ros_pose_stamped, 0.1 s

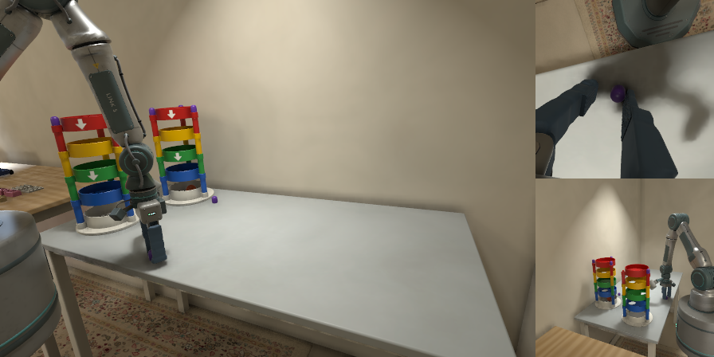R 306 -274 14, 0 0 -100, 50 87 0, 42. Base. Camera -182 -865 397, 86 43 -28, 43 -90 -6
pose: {position: {x: 0.3058, y: -0.2741, z: 0.0135}, orientation: {x: -0.259, y: -0.966, z: -0.001, w: 0.002}}
gripper: {position: 0.0422}
base: {forward: 0.0000, left: 0.0000, turn_left: 0.000}

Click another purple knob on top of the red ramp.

pose: {position: {x: 0.3061, y: -0.2734, z: 0.0140}, orientation: {x: -0.259, y: -0.966, z: -0.001, w: -0.001}}
gripper: {position: 0.0022}
